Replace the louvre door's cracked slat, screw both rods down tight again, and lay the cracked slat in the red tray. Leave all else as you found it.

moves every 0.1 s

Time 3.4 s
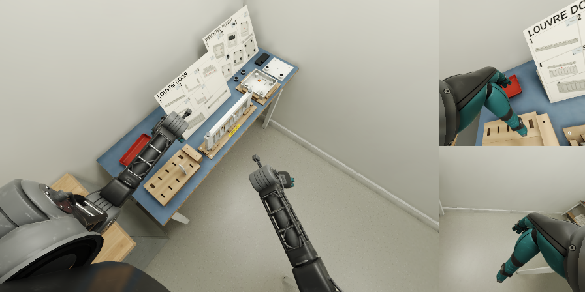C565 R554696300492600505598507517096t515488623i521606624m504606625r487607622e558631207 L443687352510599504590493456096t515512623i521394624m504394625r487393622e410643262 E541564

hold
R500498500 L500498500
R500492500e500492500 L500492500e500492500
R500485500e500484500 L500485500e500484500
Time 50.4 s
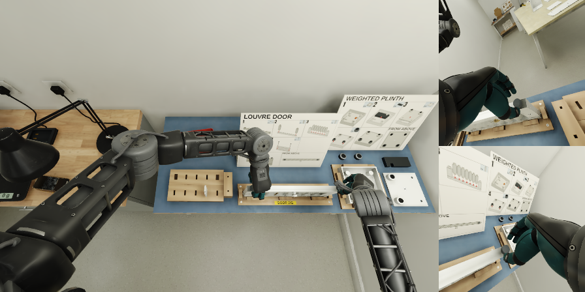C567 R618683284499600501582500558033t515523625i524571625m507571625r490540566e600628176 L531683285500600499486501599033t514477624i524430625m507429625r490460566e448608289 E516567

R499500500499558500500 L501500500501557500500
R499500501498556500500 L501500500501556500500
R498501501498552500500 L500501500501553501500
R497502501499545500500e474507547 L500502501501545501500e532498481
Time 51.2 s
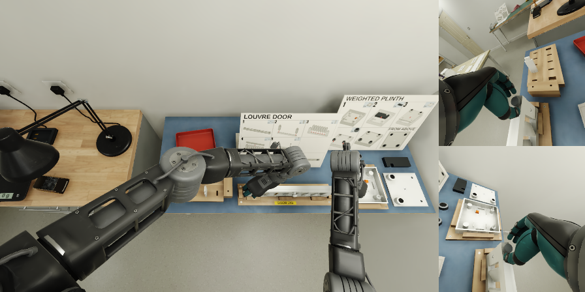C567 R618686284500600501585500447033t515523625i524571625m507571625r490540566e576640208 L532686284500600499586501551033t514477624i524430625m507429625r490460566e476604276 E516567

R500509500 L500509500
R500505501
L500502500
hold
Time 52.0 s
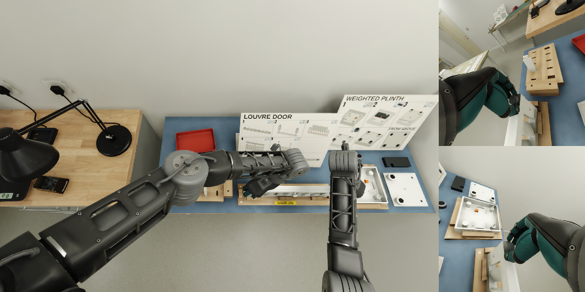C567 R618688284500600500585500447022t515528625i524566625m507563626r490540566e575640209 L532688284500600500586500551022t515471624i524434625m506433625r490460566e478605274 E516567

R500500499500498500500t500505500i500495500m500495500 L500500500500498500500t500497500i500505500m500505500r500500501
R500500500500497500500i500495500 L499500500500496500500t499505501i501503500m500503501r500500501
R499500500500493500500t500504499i499498499m500497499 L499500500500493500500t501496499i500501499m500501500r500500501
R500501499500485500500t501513496i499495498m499494497r500500497 L500501501500486500500t503475491i498509497m499508496r500500497
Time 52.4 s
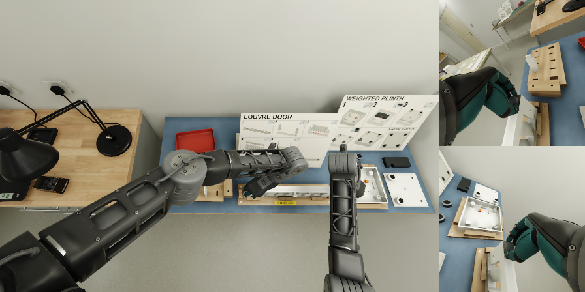C567 R618688284500600500589500455017t515530625i524562625m507562626r490540566e576640207 L532688284500600500581500558017t515469623i524437624m506437625r490460566e477606275 E516567

R500501498500478500500t501517493i498494497m499491495 L500500501500478500500t505461481i497517493m499516491
R500500499500474500500t501519494i499493498m499491496r500500497 L499500500500474500500t506461479i497520492m499518490r500500497
R501500500500473500500t501522491i499491497m500489495r500500497 L498500500500473500500t507462479i497522491m500520490r500500497
R501499500500473500500t502526489i499489496m500487494e519494473 L499500500500473500500t507464481
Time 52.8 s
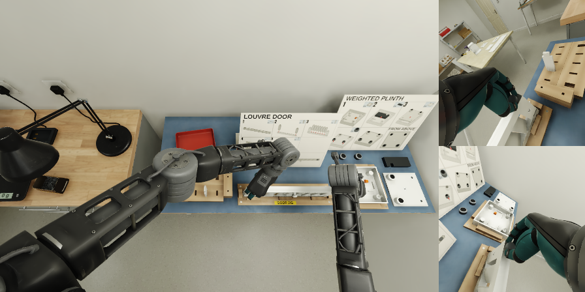C567 R617688284500600500600500491014t516532624i524561624m506560625r490541562e580640197 L532688284500600500554500584013t514466623i524439624m509438624r490460562e472608277 E516567

R501499500500473500500t502527489r500500497 L499500501500473500500t506466482i497520492m499518491r500500497
R502499499500473500500t501527489i498489496m499486494r500500497 L498500501500473500500t506468485i496514494m494515493r500500497
R501499500501473500500t500525490m499487494 L499500500500473500500t508474489i497510496m495513494e473507510
R501499500501473500500t500523491i498490497m499488495r500501497 L500500500500473500500t510479492i498508497m498511496r500499497
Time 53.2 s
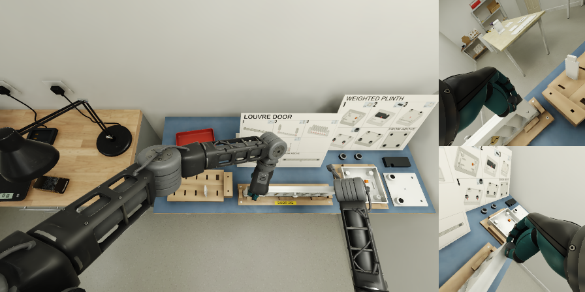C567 R617689284500600500595500531013t516532624i524560624m506560625r490541559e589637186 L531688285500600500516500599013t511466623i524439624m506437624r490460558e462611281 E516567

R502499500500473500500t500521492i498492497m499489495 L500500500500473500500t510481493
R502500500500473500500t500520493i498492498m500490496 L500500500500473500500t508482494i498508497
R502499500501473500500t499518494i498493498m500491496r500501499e524480482 L500500500500473499500t507483494m499510496r500499499
R502499499501474500500t499517494i499494498 L500500500500473499500r500498499
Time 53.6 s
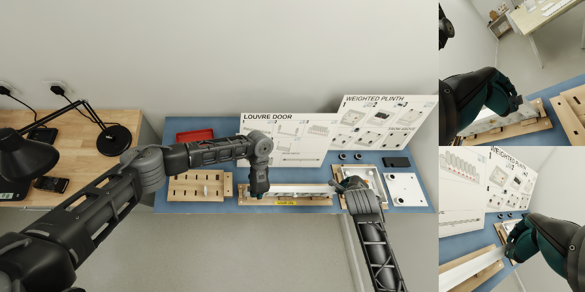C567 R617689284500600500579500562014t516532624i524561625m506560625r490542557e598630177 L532688285500600500481500598014t515467623i524438624m506438624r490459556e450615282 E516567

R502500499500474500500t499516495m500492497r500501499 L499500499500473500500t504481493i498510497
R502500500500473500500t498515495i499494498 L499500500500474500500t504477491i498513496m500510495
R502500500500473500500i499495498 L500500500500474500500t503475490i498514495m500511495
R501500500500473500500 L500500500500473500500t504474490i497515495m500513495e473506499
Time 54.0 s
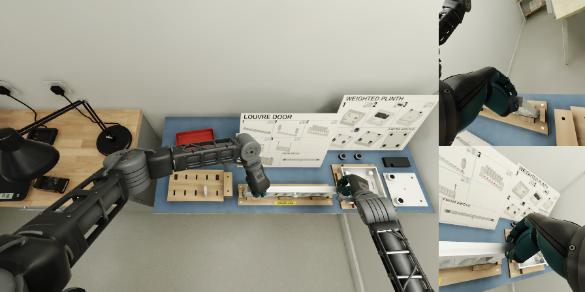C567 R617689283500600500549500587014t516531624i524561624m507560625r490543556e607621173 L531688285500600500445500583013t516466623i524438625m506439624r490457556e439619282 E516567

R501500500500473500500t499516495 L500500500500473500500t503475490i497515495m500512495
R501500501500473500500t499517494i499494498m499491496 L500500500500473499500
R501500500500473501500t499519494i498493498m499490496 L500500499500473499500t503477491i498514495m500511495
R501500500500473501500m499490495 L500500499500474500500t502478492i498513496m499509496
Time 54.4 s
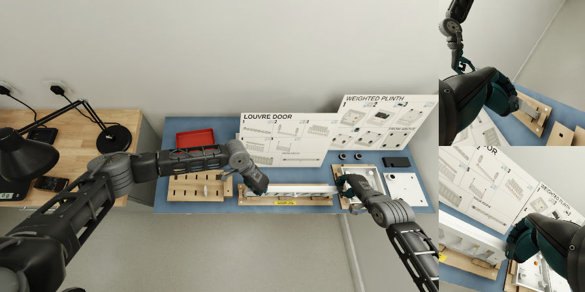C567 R617689283500600499506501600014t515532624i524561624m506561625r490543556e618608175 L531688285500600500414500550013t516467624i524438625m506439624r490457556e428622280 E516567

R502500500500473500500t500519493m500489495 L501500499500474500500t502480493i498512496
R502500500500473500500 L501500499500473500500t502481494i498510497m500508497
R502500500500473500500t500518494i499493498m500490496 L501500499500473500500t502482494m500507497
R502500500500473500500 L501500500500473500500t502483494i498508497m500506498
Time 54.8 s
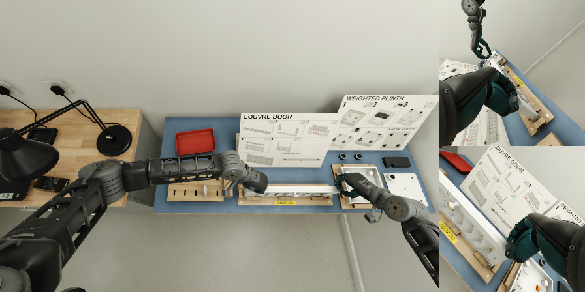C567 R618689283500600500466500594014t515532624i523561625m507561625r490543556e622602180 L531688285500600500401500513014t516467624i524439625m506439624r490457556e421625276 E516567

R501500500500473500500 L501500500500473500500t502485495m500505498
R501500501500473500500 L501500500500473500500i498507497
R501500501500473500500t499516495 L501501500500473500500
R501500501500473500500i499494498m499491496 L501501500501473500500t502483494i498508497m500506497
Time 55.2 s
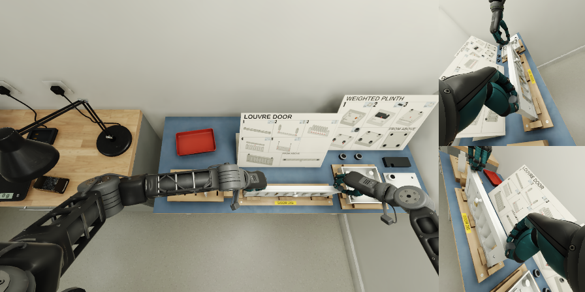C567 R618689283500600500432500573014t515532624i524561625m507561625r490543556e620607186 L531688285500600500404500473014t515468624i524438625m506439625r490457556e419631268 E516567

R500500501499473500500t499515495 L501500499501473500500t502481493i498509497m500507497
R500500500499473500500i499495498 L501500499500474500500t502479493i498510497m500508497
R500500500499473499500 L501501500500474500500t503478492i498511497m500509496
R500500501500473499500t500512496i499496499m500492497 L501500500500473501500t504477492m500510496e514512477
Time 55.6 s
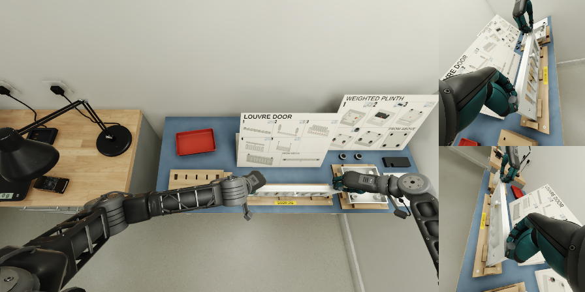C567 R618689283500600500409500541014t514532624i524561624m506561625r490543556e617610196 L531688285501600500422501438013t513467624i523439625m506438625r490457556e421638256 E516567

R500500501500473500500t500515495i499495499m500491496 L501500500500473501500t505478492
R500500501499473500500t501518494i499494498m500490495 L501501500500473501500t505480492m499509496
R500500500499473500500i499493498 L501501499500473501500t505481494i499509497
R499500500499474500500 L501501499500473501500t505483494i499508497m499508497
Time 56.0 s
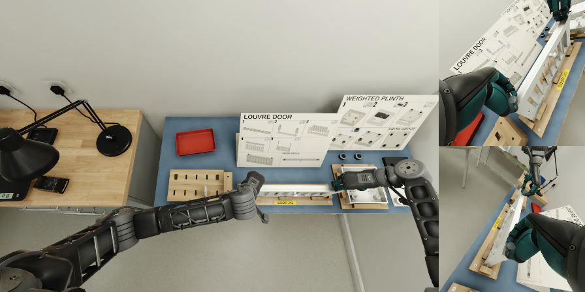C567 R618689284499600500400499502014t514532624i524560625m507561625r490543556e614611208 L532688285500600500452500412013t514467624i524439625m506439625r490457556e428642246 E516567

R499500500500474499500i499494498m499490496 L501501500500473501500m500507497
R499500501500473499500 L500501500500473501500t504484495m500506498
R499500500499473499500 L500501500500473500500e525501486
R499500500499473500500 L500501500500473501500t504483494m500507497
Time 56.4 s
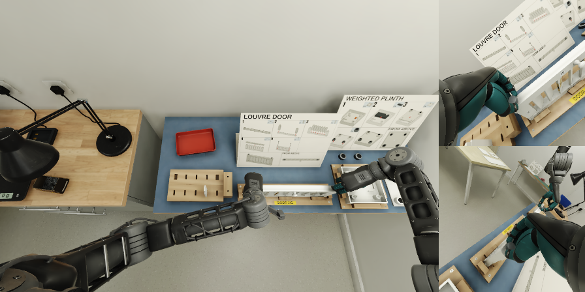C567 R618689284500600500407500463014t514531624i524560624m506560625r490543556e611610219 L532688285501600500491500400014t514468624i524439625m506439625r490457556e438644238 E516567

R499500500500473500500 L500501500500473501500e526498495
R499500500500473499500 L500501499500473501500e524495505
R498500501500473499500 L500501500500474501500t505481494i498509497e523493512
R499500501500473500500t500517494i499495498m500491496 L500501500500474501500t505480493m500508497e523491513
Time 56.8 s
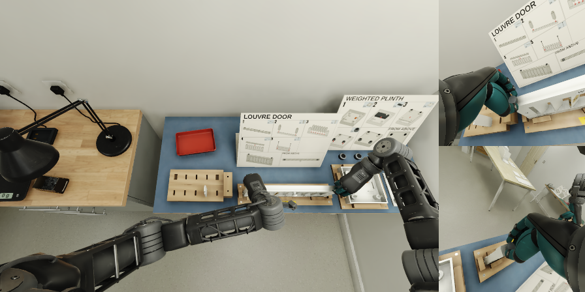C567 R618689284500600500429500430014t515531624i524560624m506560625r490543556e608608226 L532688285501600500530500405014t514467624i524439625m506439625r490457556e448642239 E516567

R499500500500475500500 L499501500500475501500e521491512
R499500499500485499500 L499501500499484501500
R499500500500495499500
Rt500519494
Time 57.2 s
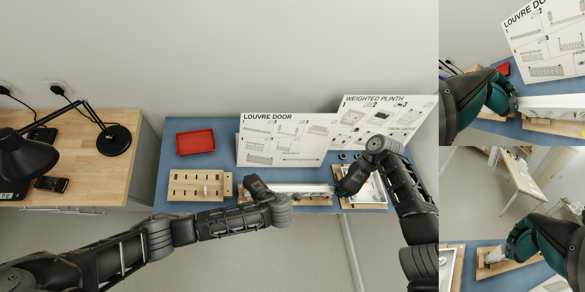C567 R618689283500600500443500418014t515531624i524560624m506560625r490543556e607608229 L532688285500600500547500412014t515468624i524439625m506439625r490457556e454640242 E516567

R500499500500500500500t500516495i499496499m500492497 L499501500
Rt499510497i499498499m500495498 L499501500500500500500t503485496i499507498m500505498
Rt500503499i500499500m500498499 Lt501495498i500502499m500502499e498499506
R500498500500505500500t500499500i500501500m500501500 L499499501500505500500t500501500i500499500m500499500e493499513
R499490500500524500500t500497500i500503500m500503500 L499491501500524500500t500503500i500497500m500497500
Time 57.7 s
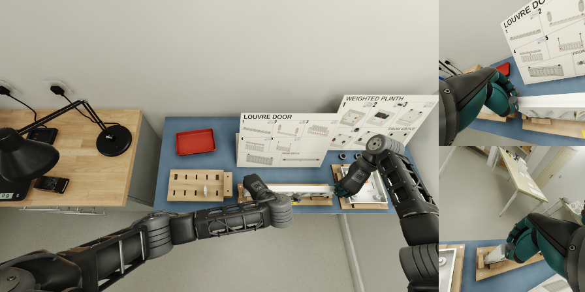C567 R618688283500600500441500419017t515530624i524561625m506561625r490543556e607608228 L531688285500600500545500411016t515469624i524438625m506438625r490457556e453640244 E516567

R500483500500545500500t500496500i500505500m500505500 L500483501500544500500t500504500i500495500m500495500
R500487500500555501500t500493500i500508501m500509500r500498504e520501462 L500486500500555500500t500507500i500492500m500492500r500502504
R500495500500558501500t500495500m500507500r500497506e519503455 L500494500499558500500t500506500i500494500r500501505e448490536
R500500499500558501500r500498508e516503448 L500499499499558500500r500501505e451482538
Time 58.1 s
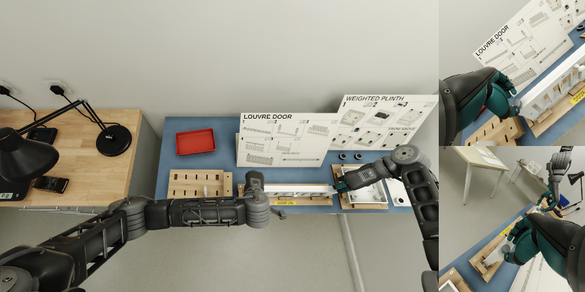C567 R618683284501600500402501480030t514524624i524569625m506569625r490541559e614608214 L531683285499600500473500404030t515476624i524431625m506431625r490458559e433638256 E516567

R501500499501558501500 L500499499499558499500r500501506
R501500500501559500500r500500504 L501500499499558499500r500501505
R501500500501557500500 L501499500499557499500r500501504e478465544
R500499500502550501500 L500499502499549499500
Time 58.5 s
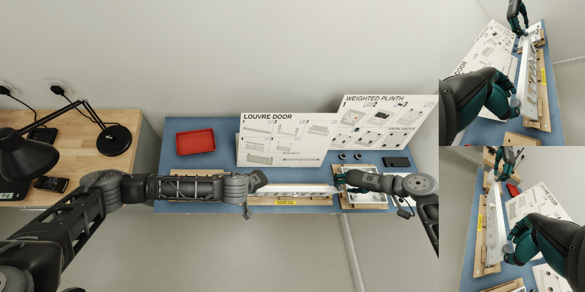C567 R618684283501600498420502560032t514523624i524570625m506570625r490540565e620607191 L532683284499600501410499457032t515477624i524430625m506429625r490459565e419627273 E516567

R500499500502542501500r500500501e510480468 L500498503499541499500
R500500499501538501500 L501499500499538499500
R500500500501535500500e505486483 L501499501499535499500
R498500500501532501500e498500484 L501499501499532499500
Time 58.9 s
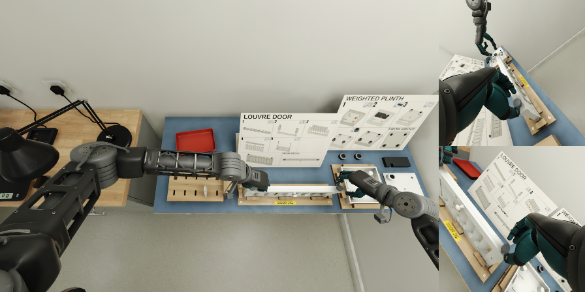C567 R618684283501600499467501594032t514523624i524570625m506570625r490540566e623599180 L531683285500600501401500513032t515477624i524430625m506429625r490460566e420614286 E516567

R498500500501531501500e489516482 L501500500499531500500
R499501499500532501500e480530482 L501500500499533500500
R500500499500536500500 L501499500500537500500
R501500500500540500500 L500499500500539500500
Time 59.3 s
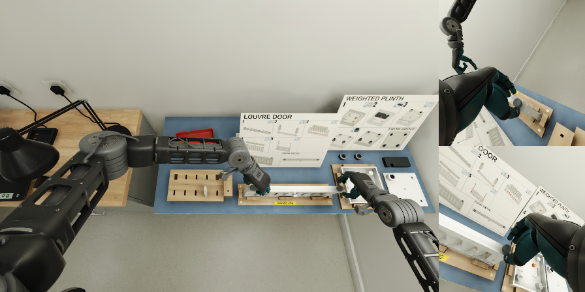C567 R617684283499600499515501599032t514523624i524570625m506570625r490540566e616610173 L532683285500600500420500559032t515477624i524430625m506429625r490460566e429610290 E516567

R502500500500545500500 L500500500500544500500
R501500500500551500500 L500501500500551500500
R500500500499556499500 L501500500500556500500
R499500501499558499500 L501499500500557500500
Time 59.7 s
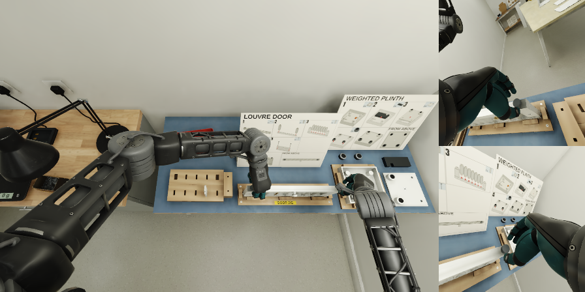C567 R618683284499600500577501563032t514523624i524570625m506570625r490540566e598630176 L532683285501600500480500598032t515477624i524430625m506429625r490460566e448608288 E516567

R499500502499558500500 L501499500500557501500
R498500501499556500500 L500500500501556501500
R498501501499551500500e468512552 L501501500501552500500
R497503501499543500500 L500503500501544501500e530496482
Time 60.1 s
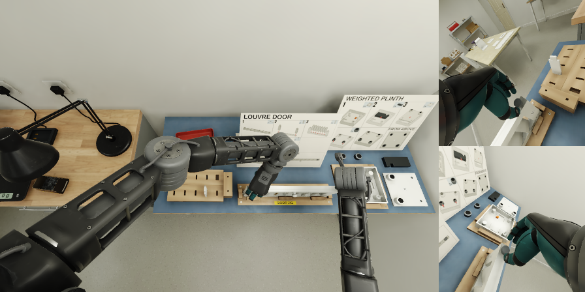C567 R618683284500600501599501487032t514523624i524570625m506570625r490540566e580640196 L532683284501600499557500582032t515477624i524430625m506429625r490460566e470603282 E516567

R498505501498535500500 L500505500501535501500
R498507501498527500500 L500508500501527500500e512504487
R498509501499518500500 L500510501502518500500e508507489
R499510500500508500500 L500511500501508500500
